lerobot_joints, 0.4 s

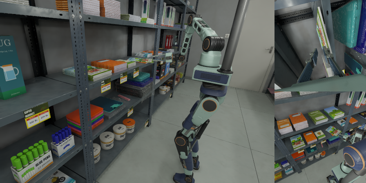R joints 51 58 -1 105 -66 -74 106, 587 -304 993, 97 20 -16, -15 -4 -99, 24. Torso joints 423. Base. Camera -66 1200 1263, 45 -81 -38, -86 -51 5
{"j1.pos": 50.7, "j2.pos": 57.6, "j3.pos": -1.0, "j4.pos": 105.1, "j5.pos": -66.2, "j6.pos": -74.1, "j7.pos": 105.8, "grip.pos": 17, "t1.pos": 422.9, "forward.pos": 0.0, "left.pos": 0.0, "turn_left.pos": 0.0}

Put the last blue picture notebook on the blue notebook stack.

{"j1.pos": 55.1, "j2.pos": 70.2, "j3.pos": 0.4, "j4.pos": 96.5, "j5.pos": -71.6, "j6.pos": -85.5, "j7.pos": 101.7, "grip.pos": 17, "t1.pos": 423.0, "forward.pos": 0.1, "left.pos": -0.1, "turn_left.pos": 0.0}
